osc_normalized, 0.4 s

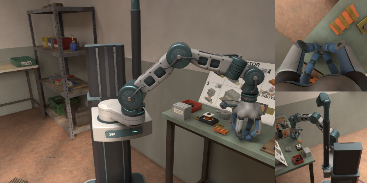R 401 518 20, 0 0 -100, -45 89 0, 19, tips 0 -19 157, 19 0 157, 0 20 157, -19 0 157. Base. Camera 1093 -85 496, -93 20 -32, 22 98 -2

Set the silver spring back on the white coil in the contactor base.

[-0.188, -0.062, 0.134, 0.000, 0.000, 0.000, 0.95, 0.000, 0.000, 0.000, 0.000, 0.000, 0.000, 0.000, 0.000, 0.000, 0.000, 0.000, 0.000, 0.000, 0.000, 0.000]
